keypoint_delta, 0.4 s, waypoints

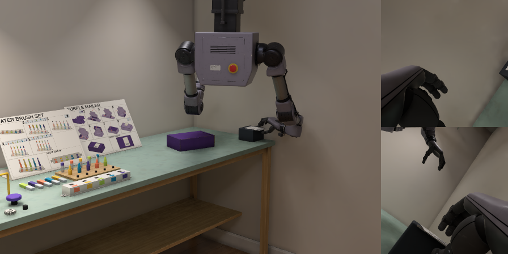R 434 613 3046, -63 53 57, -40 -85 36, 29, tips 15 25 124, 22 69 125, 5 69 125, -13 69 122, -33 70 110. L 112 337 3119, 0 93 38, -79 24 -57, 78, tips 15 0 125, 25 -93 126, 5 -93 125, -15 -93 122, -38 -92 108. Base. Camera 693, 0 19 98, 100 0 0

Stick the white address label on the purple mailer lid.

R500500500495490504505510496t500506500i500492500m500494500r500492500l502491500 L500500500496501498503499503t500500500i500500500m500499500r500501500l500500500 B500500500
